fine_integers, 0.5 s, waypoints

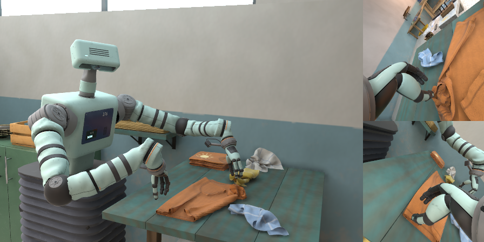R 463 -107 873, 0 0 -100, 0 100 0, 37, tips 13 15 104, 18 64 105, 3 64 105. L 659 170 894, 14 4 -99, -68 73 -7, 26, tips 13 -20 105, 18 -59 105, 3 -59 105. Base. Camera 985 -1119 1324, -40 90 -16, 91 41 3
46291,-10733,87302,31,31396,-36,3705,1274,1463,10428,1798,6416,10533,309,6440,10500,65912,16973,89446,-11047,27853,-192,2640,1263,-1976,10466,1784,-5859,10512,332,-5891,10535,0,0,0

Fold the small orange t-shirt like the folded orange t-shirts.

46303,-10739,87273,31,31399,-22,3697,1286,1435,10430,1796,6423,10531,311,6448,10496,65654,15977,84062,-7249,28907,591,2632,1228,-2001,10410,1782,-5925,10534,334,-5912,10542,4,21,1
